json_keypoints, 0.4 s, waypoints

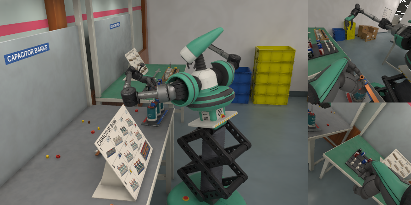R 523 -497 223, 1 0 -100, 76 65 1, 16, tips 15 25 124, 15 69 125, 6 44 74, -10 40 66, -21 39 59. L 434 34 187, -68 -16 -72, -23 97 0, 2, tips 15 -35 124, 16 -60 125, 7 -44 67, -10 -41 60, -22 -40 54. Base. Camera -856 1371 784, 66 -67 -36, -72 -69 -3
{"right": {"points": [521.5, -496.7, 343.1, 509.5, -508.7, 222.9, 537.0, -485.3, 223.3], "thumb": [15.3, 25.2, 124.1], "index": [15.2, 69.1, 125.2], "middle": [6.3, 43.7, 74.2], "ring": [-9.7, 40.1, 66.0], "little": [-21.2, 39.3, 59.1]}, "left": {"points": [514.9, 53.6, 273.5, 431.4, 44.7, 187.2, 436.4, 23.6, 187.2], "thumb": [15.2, -35.1, 123.7], "index": [15.6, -59.9, 125.0], "middle": [6.8, -43.7, 66.5], "ring": [-9.7, -41.3, 59.5], "little": [-21.7, -40.1, 54.0]}, "base": [0.0, 0.0, 0.000]}

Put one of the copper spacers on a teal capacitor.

{"right": {"points": [521.5, -496.7, 343.1, 509.3, -508.7, 222.9, 537.0, -485.2, 223.3], "thumb": [15.1, 25.0, 124.1], "index": [15.0, 68.9, 125.2], "middle": [6.1, 43.9, 73.7], "ring": [-9.8, 40.1, 65.5], "little": [-21.0, 39.3, 59.2]}, "left": {"points": [515.3, 52.6, 262.7, 432.0, 43.0, 176.3, 436.6, 23.5, 176.4], "thumb": [15.2, -38.6, 122.7], "index": [15.7, -56.1, 123.9], "middle": [6.7, -43.9, 66.2], "ring": [-9.8, -41.5, 59.2], "little": [-21.2, -40.4, 53.8]}}
